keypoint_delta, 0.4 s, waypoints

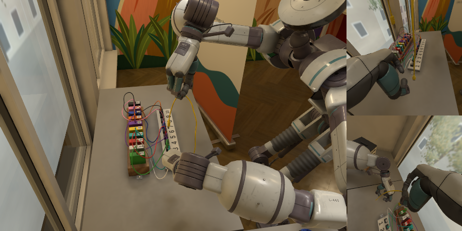R 26 453 683, -1 100 0, -59 0 -81, 0, tips 26 49 134, 30 64 136, 9 56 78. L 33 741 621, 22 94 27, 69 5 -72, 9, tips 24 -37 133, 26 -80 136, 9 -54 93. Base. Camera 880, 0 61 79, 100 0 0

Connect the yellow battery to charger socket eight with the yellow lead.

R500500500502500504497500497t500511494i500490494m500499500 L502498527504501477517501486t500500500i500500500m500500500 B500500500
